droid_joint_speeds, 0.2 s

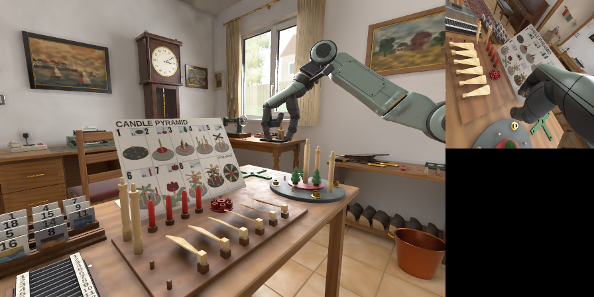R joints -35 8 122 14 -96 -19, 436 332 212, -1 -1 -100, 50 86 -1, 22, tips 19 27 149, 20 85 150, 8 53 89, -13 48 80. Torso joints 696. Camera -105 724 273, 92 -35 -16, -35 -94 -1

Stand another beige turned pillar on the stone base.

[-0.55, 0.15, -0.28, -0.32, 0.22, 0.40, 0.81, 0.000, 0.000, 0.000, 0.000, 0.000, 0.000, 0.000, 0.000, 0.000, 0.000, 0.000, 0.000, 0.000]
